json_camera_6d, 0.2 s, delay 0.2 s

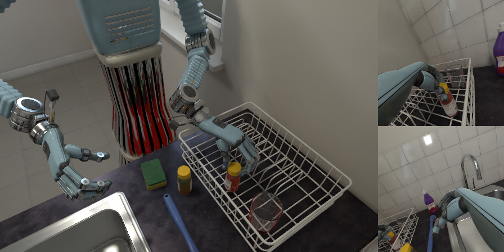R -205 104 592, 85 20 49, 25 67 -69, 70, tips 16 46 128, 25 133 127, 6 133 127, -11 133 122, -27 136 106. L 128 119 708, 4 91 41, -89 -15 43, 34, tips 16 -66 127, 25 -116 127, 6 -116 127, -11 -111 122, -28 -114 106. Camera 706, -2 -71 -70
{"right": {"position": [-0.205, 0.104, 0.592], "rotation": [0.469, -0.712, -0.522, 0.250, 0.674, -0.695], "gripper": 0.070, "thumb": [0.016, 0.046, 0.128], "index": [0.025, 0.133, 0.127], "middle": [0.006, 0.133, 0.127], "ring": [-0.011, 0.133, 0.122], "little": [-0.027, 0.136, 0.106]}, "left": {"position": [0.128, 0.119, 0.708], "rotation": [-0.450, 0.378, -0.809, -0.892, -0.150, 0.426], "gripper": 0.034, "thumb": [0.016, -0.066, 0.127], "index": [0.025, -0.116, 0.127], "middle": [0.006, -0.116, 0.127], "ring": [-0.011, -0.111, 0.122], "little": [-0.028, -0.114, 0.106]}}

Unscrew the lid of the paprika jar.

{"right": {"position": [-0.205, 0.104, 0.592], "rotation": [0.469, -0.712, -0.522, 0.250, 0.674, -0.695], "gripper": 0.067, "thumb": [0.016, 0.047, 0.128], "index": [0.025, 0.132, 0.127], "middle": [0.006, 0.132, 0.127], "ring": [-0.011, 0.132, 0.122], "little": [-0.027, 0.135, 0.106]}, "left": {"position": [0.128, 0.106, 0.696], "rotation": [-0.451, 0.378, -0.809, -0.892, -0.150, 0.427], "gripper": 0.018, "thumb": [0.016, -0.074, 0.126], "index": [0.024, -0.106, 0.126], "middle": [0.006, -0.109, 0.126], "ring": [-0.011, -0.110, 0.122], "little": [-0.028, -0.112, 0.106]}}
